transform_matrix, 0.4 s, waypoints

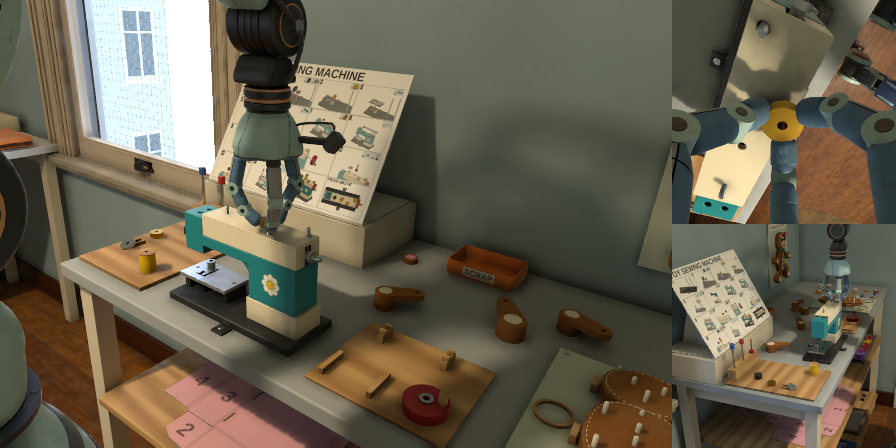R 372 30 174, 1 0 -100, -99 12 -1, 19, tips 0 -19 146, 15 8 145, -15 8 145. Base. Camera -125 -429 435, 76 53 -37, 58 -81 5
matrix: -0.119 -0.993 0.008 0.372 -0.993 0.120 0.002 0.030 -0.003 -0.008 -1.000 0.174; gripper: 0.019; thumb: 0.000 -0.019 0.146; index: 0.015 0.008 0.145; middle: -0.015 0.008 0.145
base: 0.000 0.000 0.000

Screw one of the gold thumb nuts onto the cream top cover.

matrix: -0.120 -0.993 0.008 0.372 -0.993 0.120 0.002 0.030 -0.002 -0.008 -1.000 0.168; gripper: 0.005; thumb: 0.000 0.001 0.135; index: -0.005 -0.007 0.131; middle: 0.006 -0.006 0.130
